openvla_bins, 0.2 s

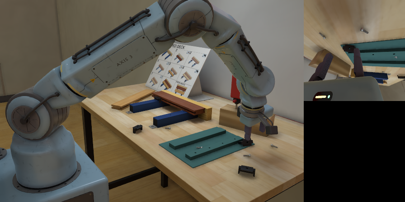R 309 110 865, 9 85 52, -86 33 -40, 57. Base. Camera 431, 0 -95 -31

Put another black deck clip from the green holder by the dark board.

122 125 140 135 142 152 201 128 128 128
